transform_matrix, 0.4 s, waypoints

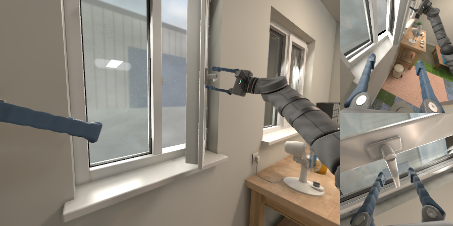R 805 -110 1592, 61 75 25, -6 -27 96, 70. L 357 219 1438, 77 -51 -38, -54 -84 3, 124. Camera 111 11 1492, 99 11 -9, 11 -99 0
right matrix: -0.791 -0.064 0.609 0.805 0.601 -0.270 0.752 -0.110 0.116 0.961 0.252 1.592; gripper: 0.070
left matrix: 0.331 -0.539 0.775 0.357 -0.183 -0.842 -0.508 0.219 0.926 0.026 -0.377 1.438; gripper: 0.124

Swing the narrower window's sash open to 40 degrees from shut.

right matrix: -0.791 -0.064 0.609 0.788 0.601 -0.269 0.752 -0.130 0.115 0.961 0.252 1.587
